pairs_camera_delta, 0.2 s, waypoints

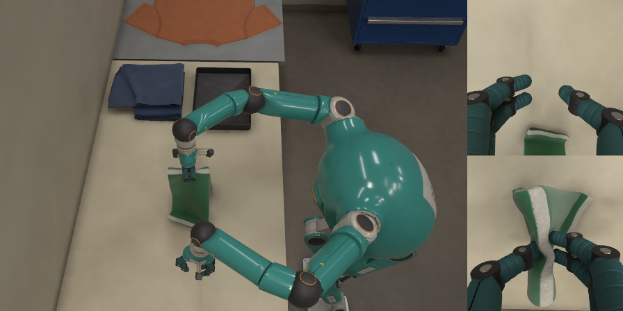R -144 58 1731, 1 57 82, 5 82 -57, 5, tips 0 -10 144, 12 12 145, -12 13 145. L -120 349 1586, -17 58 80, -99 -11 -13, 31, tips 0 24 145, 12 -23 147, -12 -23 146. Base. Camera 1651, 0 -58 -81

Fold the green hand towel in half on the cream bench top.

R: position x=+0 y=-23 z=-15 rotation rx=+0.9 ry=-2.4 rz=-2.7 grip=-5 thumb thumb_x=+0 thumb_y=+14 thumb_z=-7 index index_x=+0 index_y=-10 index_z=-4 middle middle_x=+0 middle_y=-9 middle_z=-3 | L: position x=-1 y=+0 z=+0 grip=-1 thumb thumb_x=+0 thumb_y=+0 thumb_z=+0 index index_x=+0 index_y=+0 index_z=+0
